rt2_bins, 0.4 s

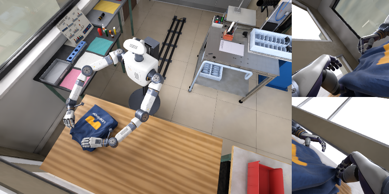R 815 -97 112, 52 61 -59, 38 45 81, 0, tips 15 39 125, 22 52 126, 4 50 125, -13 47 122, -27 49 110. L 819 95 106, 52 -62 -59, -38 45 -81, 58, tips 15 -10 124, 21 -83 125, 4 -83 125, -13 -83 121, -27 -86 110. Base. Camera 703 627 1333, -36 -31 -88, -64 77 -1

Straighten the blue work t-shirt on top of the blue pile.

0 128 128 128 128 128 128 255 128 128 128 128 128 128 128 128 128 128 128 128 128 128 128 126 132 130 128 128 128 124 128 124 128 128 131 128 128 130 128 128 132 128 128 132 128 128 128 128
